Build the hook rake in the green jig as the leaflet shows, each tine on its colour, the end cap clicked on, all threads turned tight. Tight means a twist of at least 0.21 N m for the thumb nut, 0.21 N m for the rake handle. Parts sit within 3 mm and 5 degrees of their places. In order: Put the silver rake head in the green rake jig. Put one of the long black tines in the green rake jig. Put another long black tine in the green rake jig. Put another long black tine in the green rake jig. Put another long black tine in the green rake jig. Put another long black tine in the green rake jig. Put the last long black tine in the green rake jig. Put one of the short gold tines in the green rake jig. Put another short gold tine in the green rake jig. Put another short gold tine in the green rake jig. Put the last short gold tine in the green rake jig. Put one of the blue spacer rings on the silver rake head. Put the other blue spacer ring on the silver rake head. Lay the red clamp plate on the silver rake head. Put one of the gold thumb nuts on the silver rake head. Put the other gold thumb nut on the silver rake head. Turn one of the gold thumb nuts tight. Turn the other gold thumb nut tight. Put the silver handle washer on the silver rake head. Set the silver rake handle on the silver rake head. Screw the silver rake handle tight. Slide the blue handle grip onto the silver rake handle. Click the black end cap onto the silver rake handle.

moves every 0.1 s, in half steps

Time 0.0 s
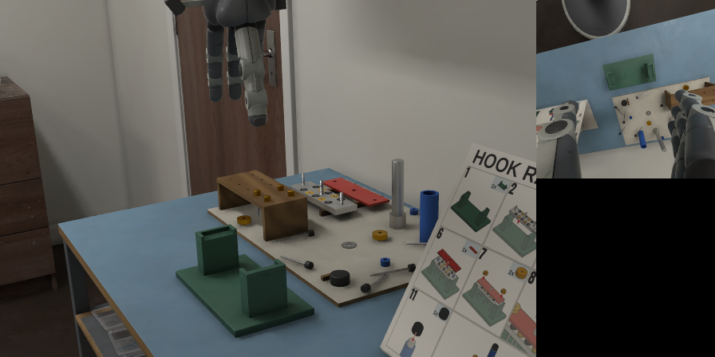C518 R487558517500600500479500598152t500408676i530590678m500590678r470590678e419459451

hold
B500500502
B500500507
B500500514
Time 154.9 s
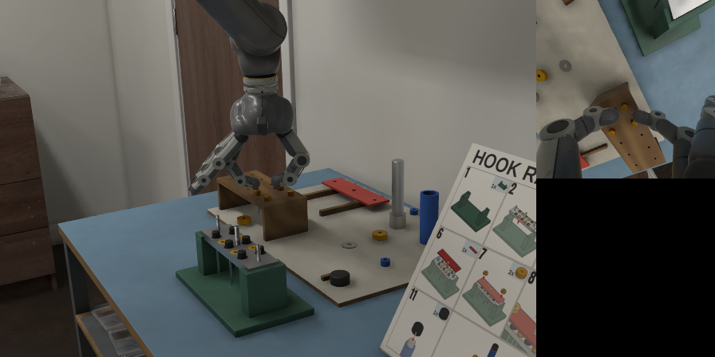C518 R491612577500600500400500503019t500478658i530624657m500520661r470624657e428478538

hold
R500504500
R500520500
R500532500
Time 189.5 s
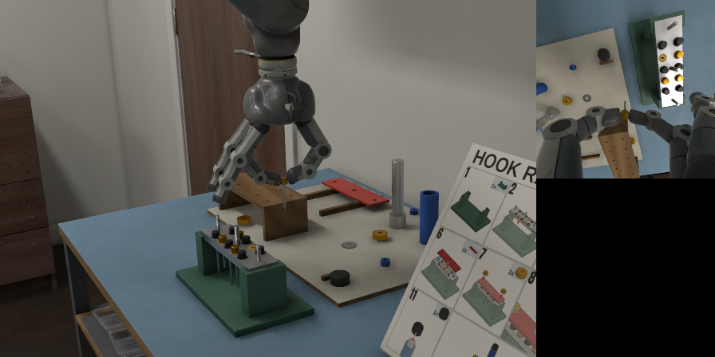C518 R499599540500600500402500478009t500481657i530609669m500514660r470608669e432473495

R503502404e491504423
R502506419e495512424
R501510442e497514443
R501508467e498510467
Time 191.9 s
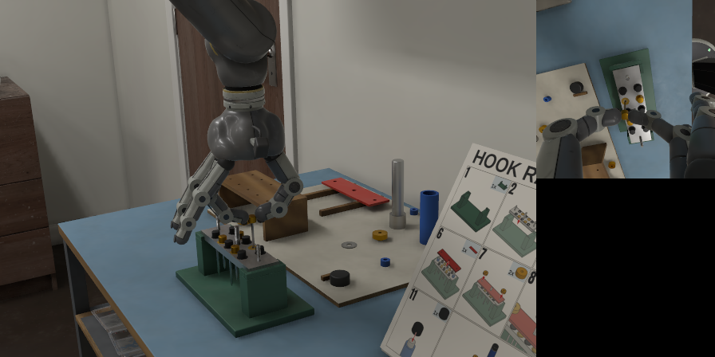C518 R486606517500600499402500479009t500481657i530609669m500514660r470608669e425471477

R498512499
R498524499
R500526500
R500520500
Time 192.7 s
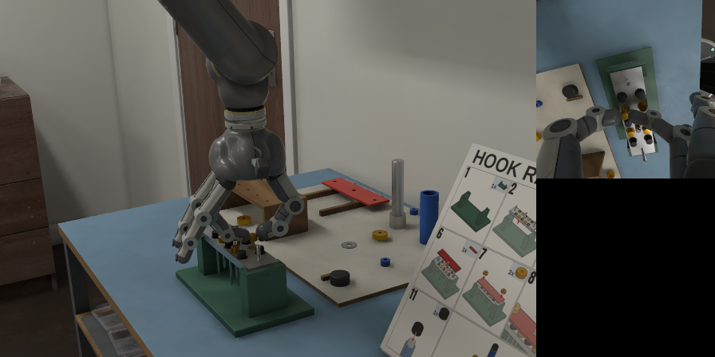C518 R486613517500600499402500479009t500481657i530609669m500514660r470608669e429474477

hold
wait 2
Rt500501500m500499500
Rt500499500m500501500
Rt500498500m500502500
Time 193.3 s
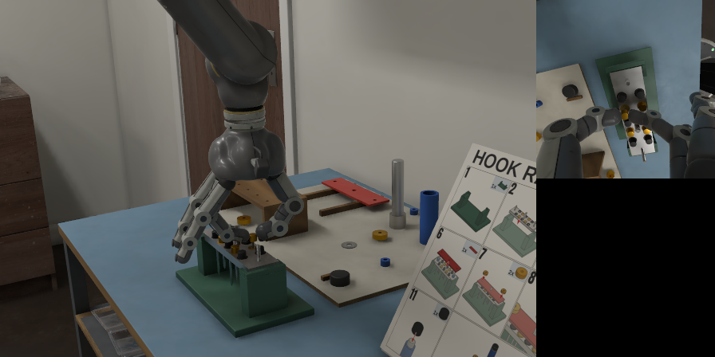C518 R486613517500600499402500479010t500481657i530609669m500514660r470608669e429474477

Rt500496500m500504500
Rt500495500i500501499m500506500r500501499
Rt500487502i500508494m500514500r500508494
Rt500483504i500512491m500520505r500512491
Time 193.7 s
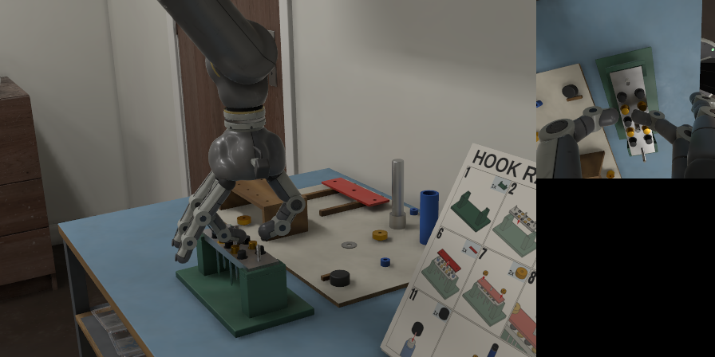C518 R486613517500600499402500479021t500476658i530610668m500521660r470610668e429474477

Rt500480513i500512491m500526518r500512491
Rt500474517i500509493m500523516r500509494
Rt500472513m500536515r500506495
R496516499500500500500t500471507i500503497m500550509
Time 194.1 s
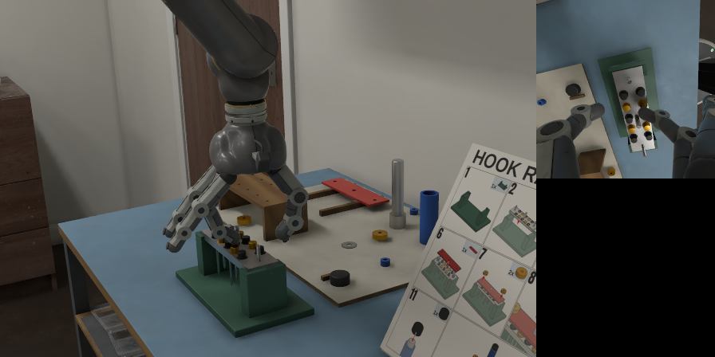C518 R487611517500600499402500479059t500449674i530623659m500531670r470623659e428474477

Rt500469502m500569502r500502498
Rm500570498
Ri500501499m500559494
Rm500501499
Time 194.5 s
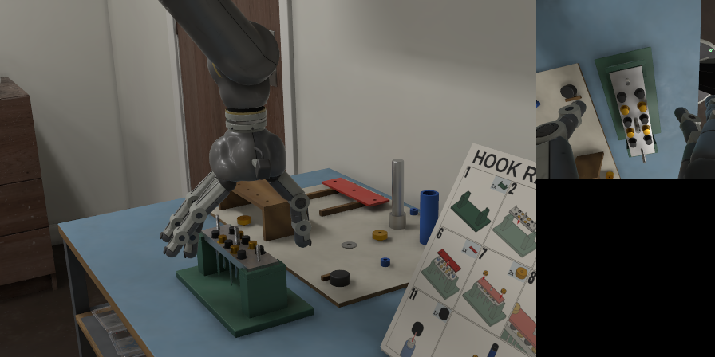C518 R486614517499600499402499478152t500419676i530624657m500599673r470624657e429475477

R498490499t500497500m500484505
R500472500t500498500m500482506
R503454500t500499500m500490503
R500440500m500495501
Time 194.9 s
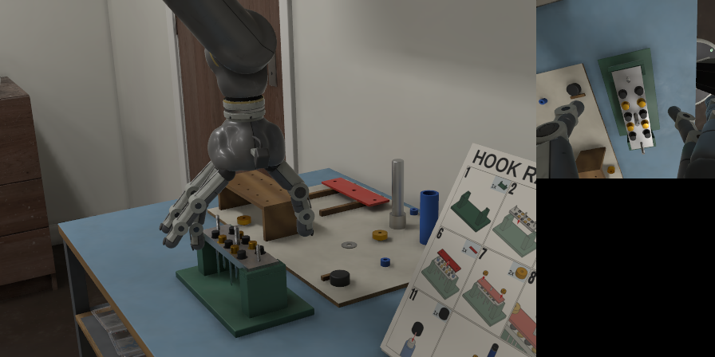C518 R486608517500600499402500479143t500417676i530624657m500583678r470624657e426472477

R499436502
R505450509503506500500
R515468523504514498500
R531476544507520495500
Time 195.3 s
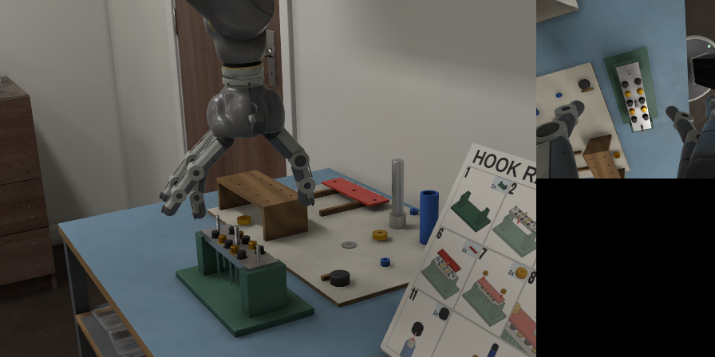C518 R487597519501600500401502484140t500417676i530624657m500580678r470624657e420467478

R544476567509526495500
R552478579509528495500
R556480583509528495500
R557482585509526495500
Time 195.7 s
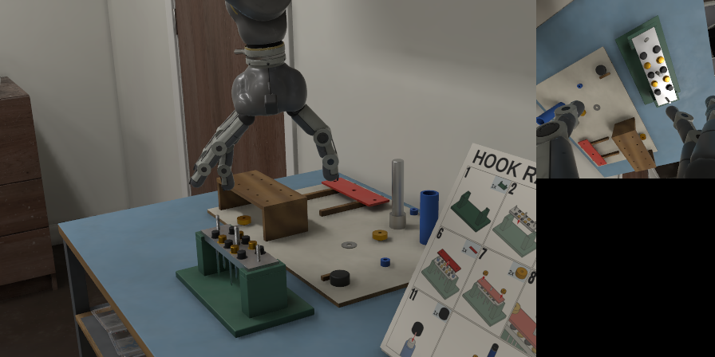C518 R499592536506600506400506505140t500418676i530624657m500580678r470624657e426469485

R555484587511526493500
R557486585512526495500
R558488587512526495500
R558490587511526496500e538534539
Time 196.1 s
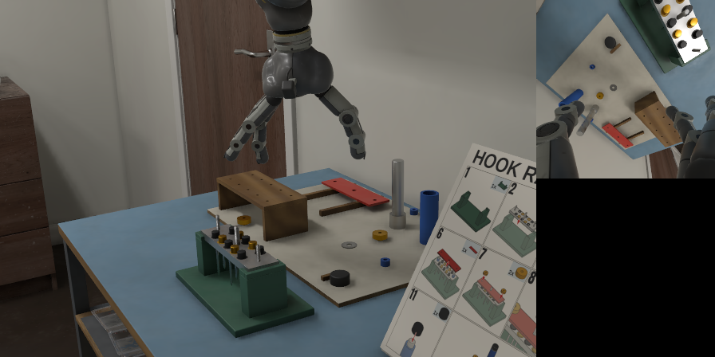C518 R511589555511599513404507526140t500418676i530624657m500580678r470624657e434475494

R557492588511526496500
R558496587512524495500
R558500587514524496500
R558504587514526496500
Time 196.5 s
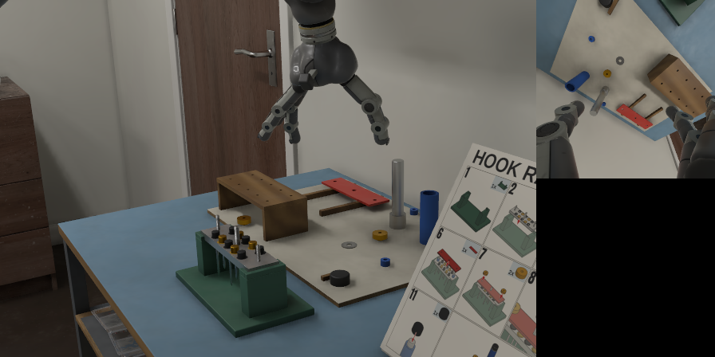C518 R524588575515597518411505545140t500418676i530624657m500580678r470624657e442484504

R558508587514526496500
R558514587514524496500
R557520585514524499500
R556532583514526499500
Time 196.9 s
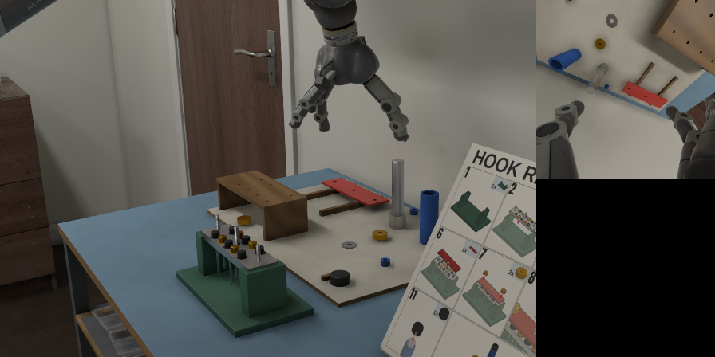C518 R537590594520595524421500562140t500418676i530624657m500580678r470624657e449497518

R555542578515528497500
R547558569515528497500
R540574556517526498500
R528590536517522498500
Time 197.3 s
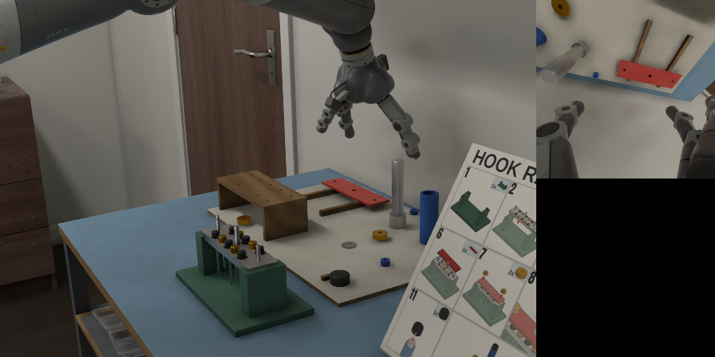C518 R547603610525592530436492577140t500418676i530624657m500580678r470624657e454515531

R514594517513518497500
R506578505508510496500
R502556501
R500530497501500498500
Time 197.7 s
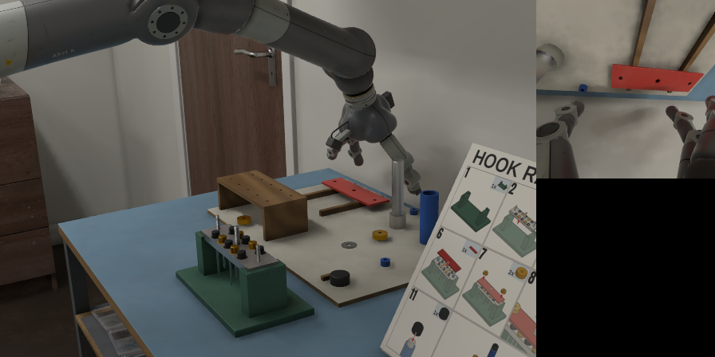C518 R549620613528590533443488581140t500418676i530624657m500580678r470624657e456525533

R500510497
hold
hold
R498516499
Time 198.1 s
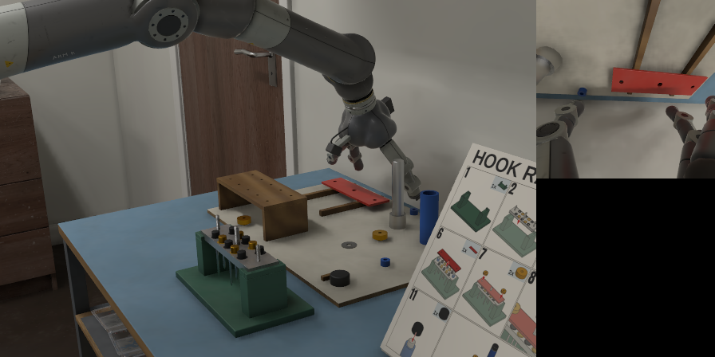C518 R549621612528590533443488581140t500418676i530624657m500580678r470624657e456526532

R498530499
R498532499
R500520500
R498508499
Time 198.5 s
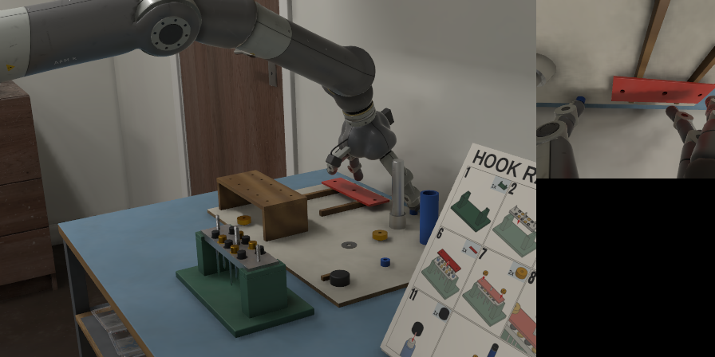C518 R549627612528590533443488581140t500418676i530624657m500580678r470624657e457529533

hold
hold
hold
R487502497
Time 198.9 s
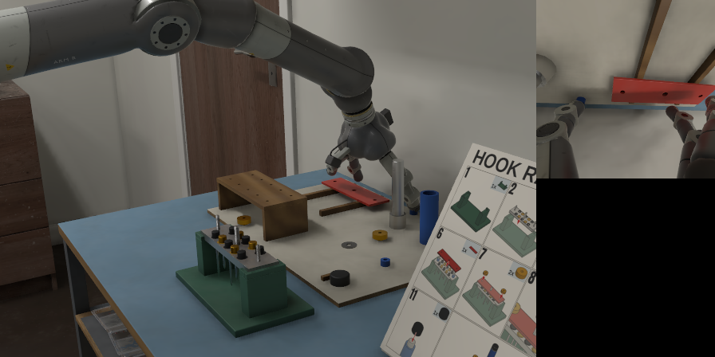C518 R549627612529590533443488581140t500417676i530624657m500580678r470624657e457528533

R475502493
R472502490
R472502490
R472502490
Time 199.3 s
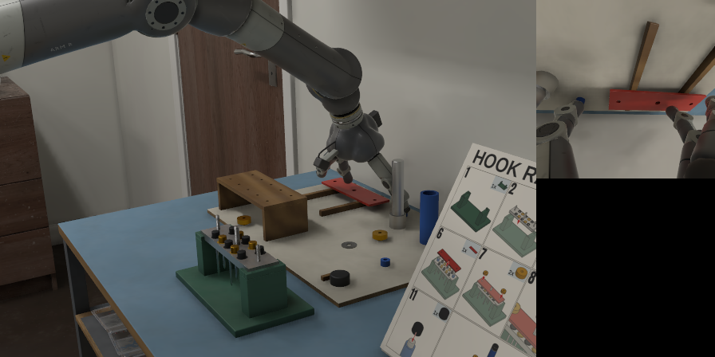C518 R543627610529590533443489581140t500417676i530624657m500580678r470624657e456521530

R472500490e499476479
R472502490
R472502490
R471502492
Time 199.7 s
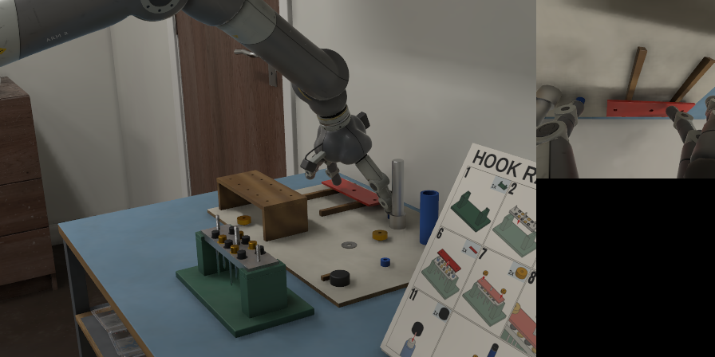C518 R536627608529590533443489581140t500417676i530624657m500580678r470624657e455515527

R471502492
R474502491
R474502491
R472502490
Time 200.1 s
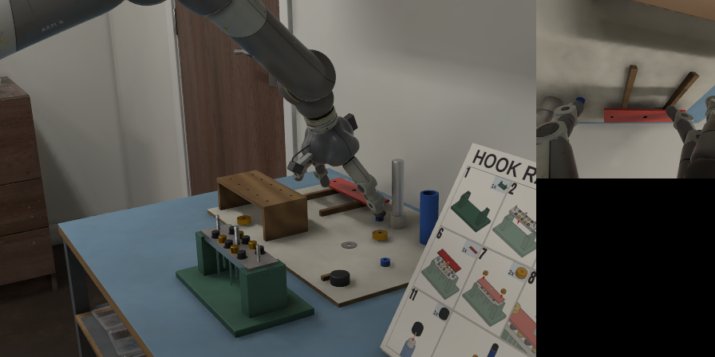C518 R530627606529590533443489581140t500417676i530624657m500580678r470624657e453509525

R472500490
R472500490
R472502490
R474502491
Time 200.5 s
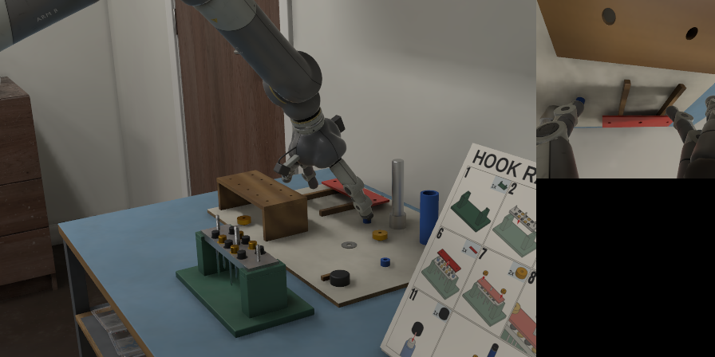C518 R525627604529590533443488581140t500417676i530624657m500580678r470624657e451504524

R477502494
R487502497
R496500499
R500494500
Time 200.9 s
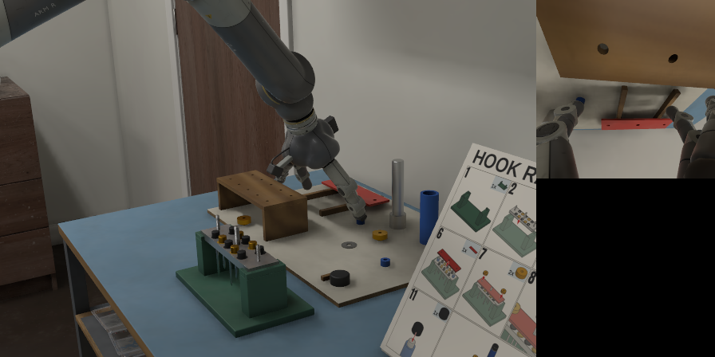C518 R522627603529590533443488581140t500417676i530624657m500580678r470624657e450501524

R500486500
R502480501
R502482501
R500490500
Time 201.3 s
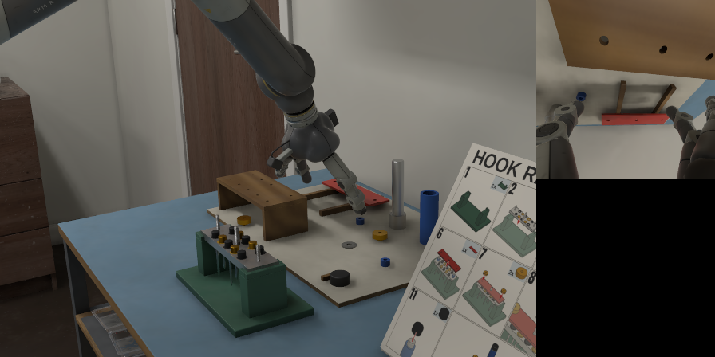C518 R522624603528590533443488581140t500417676i530624657m500580678r470624657e450500523

R500496500
hold
hold
R500476500t500504500m500495500
R501454498t500511500m500488500
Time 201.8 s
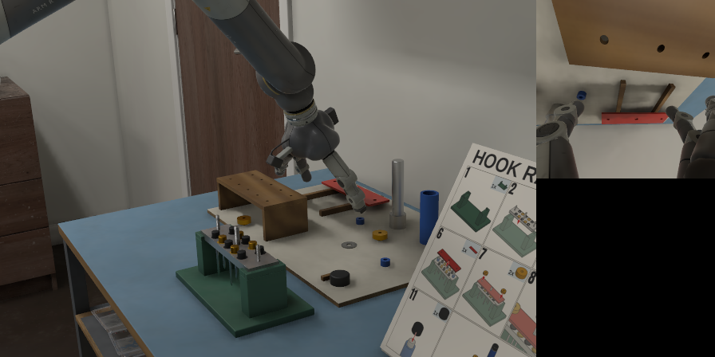C518 R522621603528590533443488581138t500418676i530624657m500579678r470624657e449498522

R503456497499500502500t500511500m500488500
R506478492496502505500t500509500m500488500
R521508478490504510500t500506500m500488500
R533530463484506513500t500505500m500488500
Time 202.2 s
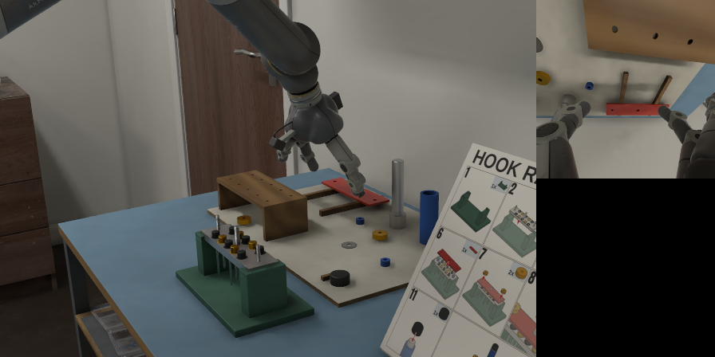C518 R523615601527591531444488582115t500428676i530624657m500566678r470625657e449497521

R542546452482510516500t500506500m500488500
R546552447482510516500t500508499m500488500
R537546458483508514500t500509500m500488498
R527534470484506510500t500509500m500488493
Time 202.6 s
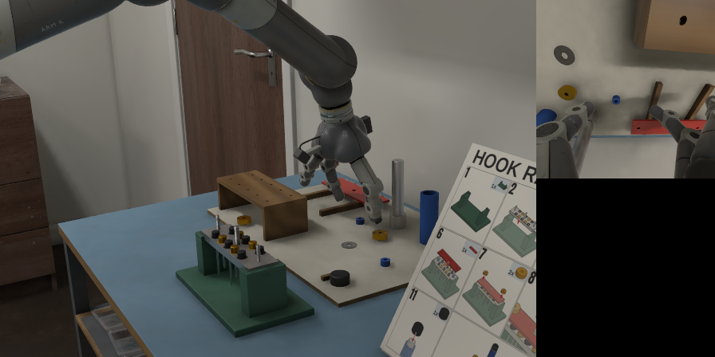C518 R533627589515598515451494587090t500436676i530624657m500550678r470624657e454511525

R513516487491504505500t500509500m500488487
Rt500509500m500487485
R501500498t500509500m500489489
Rt500510497m500490494
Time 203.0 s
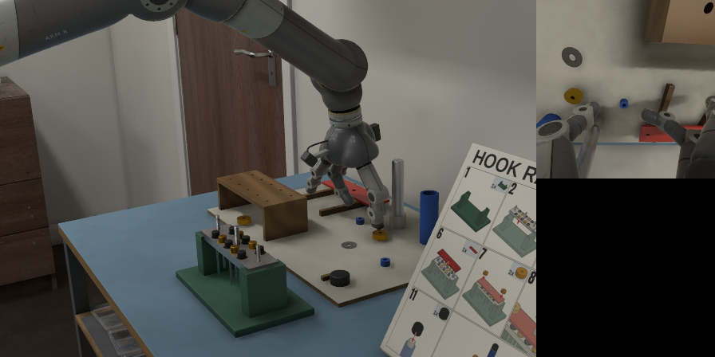C518 R534629588513598511453496588064t500446676i530624657m500533662r470624657e455515527

Rt500512491m500491498
Rt500512486m500494499
Rt500512485m500495500
Rt500511489
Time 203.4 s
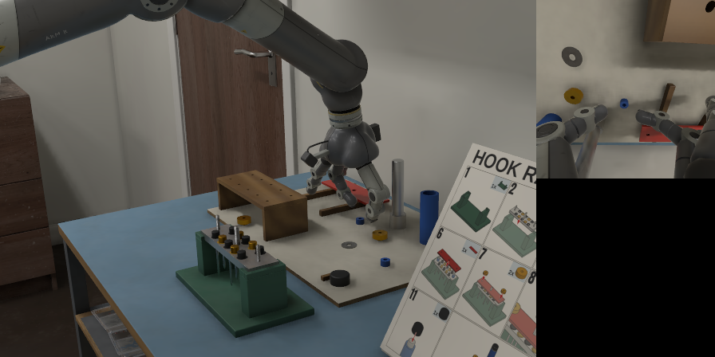C518 R534629588513598511453496588043t500459666i530624657m500526660r470624657e455515527

Rt500509494
Rt500507498
Rt500505500
Rt500505501
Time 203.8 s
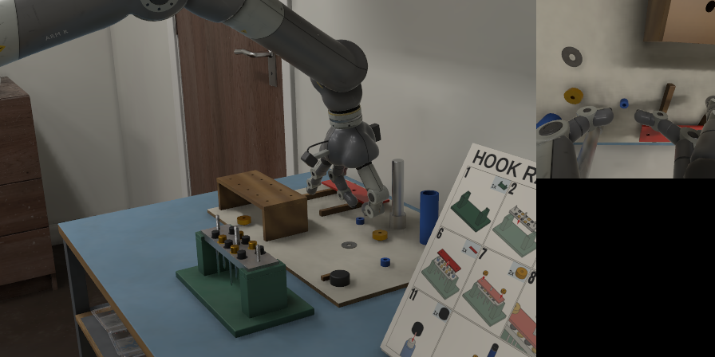C518 R534629588514598511453496588030t500470657i530624657m500523660r470624657e455515527

R498504499
R498520499
R500534500
R502532501
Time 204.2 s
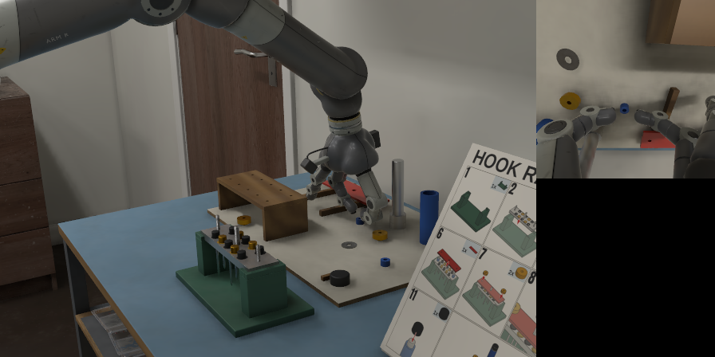C518 R534632587513598511453496588026t500474658i530624657m500523660r470624657e456518528

R500520500
R498510499
hold
hold
Rm500498500
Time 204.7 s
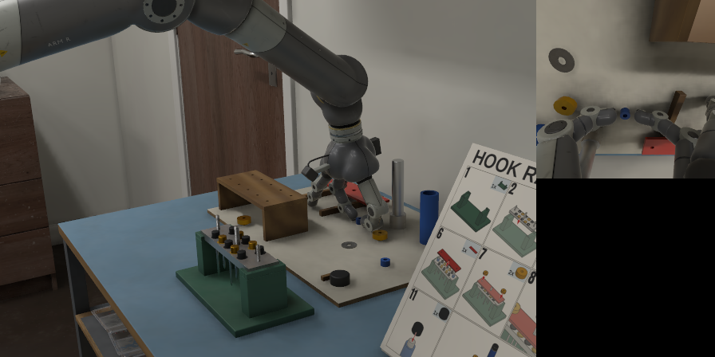C518 R534635587514598511453497588026t500474657i530624657m500523660r470624657e456519528

Rt500503501m500495500
Rm500495500
Rt500504501m500495500
Rt500504500m500495500
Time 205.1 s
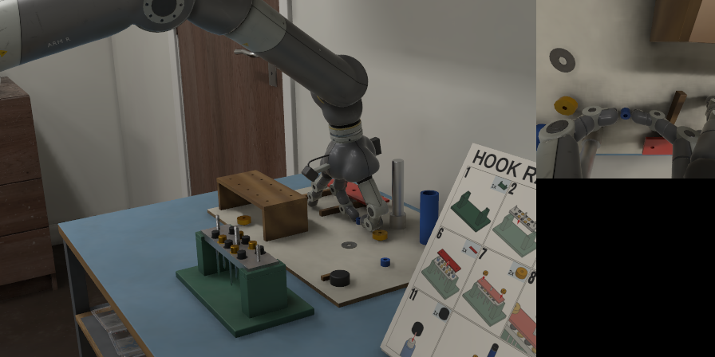C518 R535635587514598511453497588018t500477658i530624657m500519660r470624657e456519528

Rm500495500
Rt500503500m500495500
Rt500500501m500499500
Rt500500499i500499502m500498498r500498502
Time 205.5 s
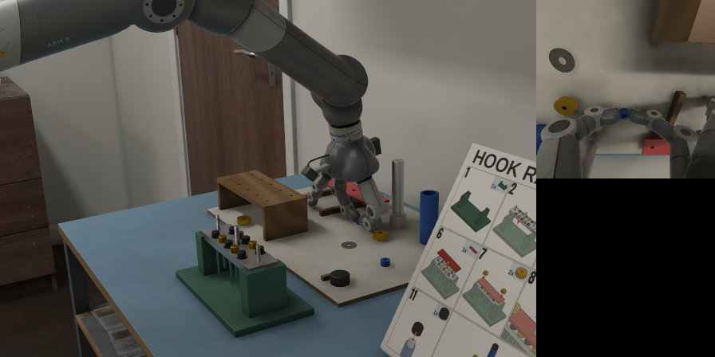C518 R534635587514598511453497588012t500479658i530624657m500515661r470624657e456519528

Rt500501499i500496504m500497498r500494505
Rt500502499i500493506m500495498r500493506
Ri500493506r500492506
Ri500492506r500492506
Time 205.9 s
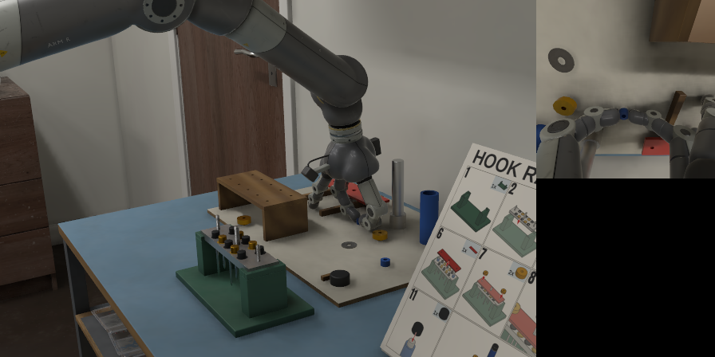C518 R534636587514598511453496588011t500479657i530621660m500514660r470619661e456519528

Ri500492506r500492506
Rr500493505
Ri500492506r500493505
R500488500
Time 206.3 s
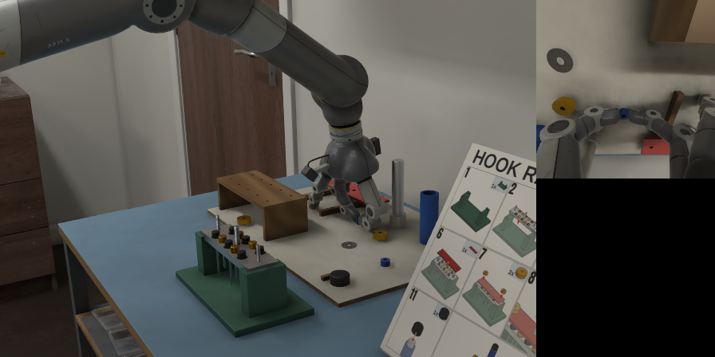C518 R534635588513598512453496588011t500479657i530618663m500514660r470610668e456519528

R500468500
R498446496498492499500i500493505r500498501
R492428494498480499500t500502500m500497499r500499500
R483418483497470500500t500502500
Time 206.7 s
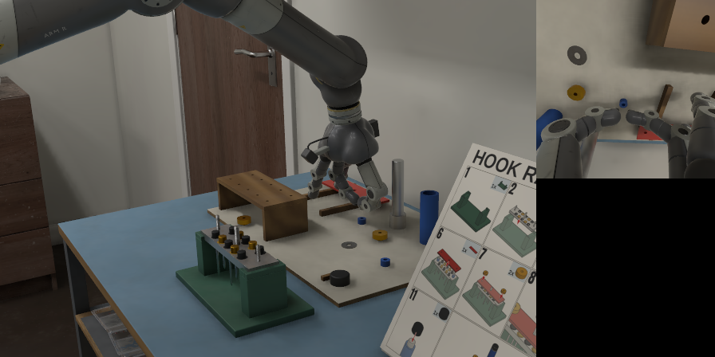C518 R534625587513598512447497585006t500481657i530609669m500510659r470606671e454512525

R472424477496468502500t500505501i500515488m500497501r500519486
R481456485499480502500t500505501i500516487m500497502
R494488495499494502500t500505501
Rt500505500i500506495
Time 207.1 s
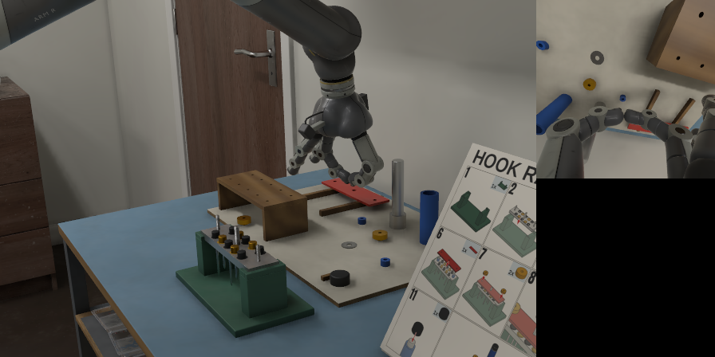C518 R530614584511599513434498575000t500485658i530621660m500508660r470621660e452503520

Rt500505500m500499500
Rt500505500
R502506501t500500499m500500499
R508518506497504503500t500494499m500505499
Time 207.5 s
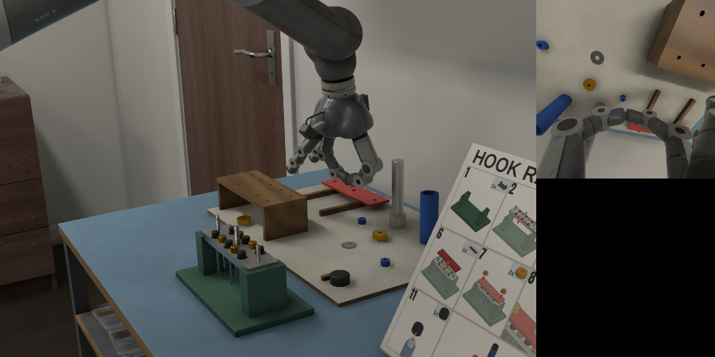C518 R530615584511599512435498576000t500488659i530625657m500509661r470624657e452504521

R514534509493508505500t500488500m500512499
R520550514493510505500t500487502m500514500
R520556514493510505500t500490500m500511500
R517548511492510504500
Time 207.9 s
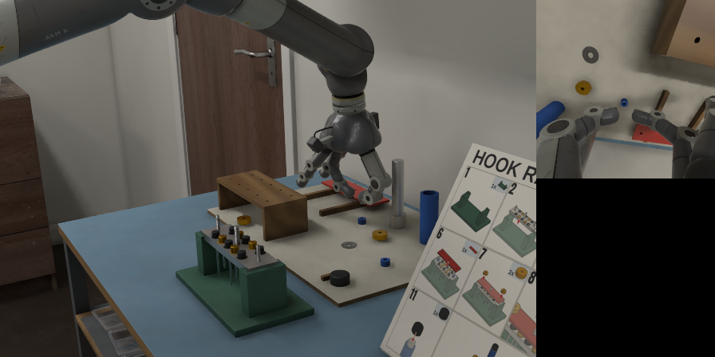C518 R534625586507600507440498580021t500477659i530625657m500521660r470624657e455517529

R509532508493506502500
R503514505
hold
hold
